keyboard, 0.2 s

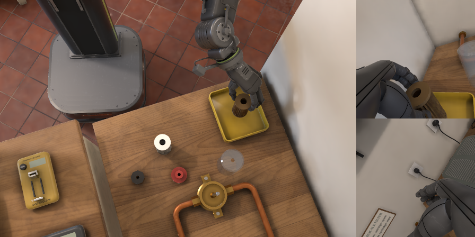R -362 516 145, 93 3 -35, -34 35 -87, 81, tips 13 -10 103, 18 89 104, 3 90 105, -11 90 102, -24 88 86. L 165 844 262, 8 94 -32, -81 25 53, 37, tips 13 -14 104, 20 -64 105, 5 -63 105, -9 -36 47, -18 -35 43. Base. Camera 960, 0 97 25, 100 0 0

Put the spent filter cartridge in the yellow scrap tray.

L> x15
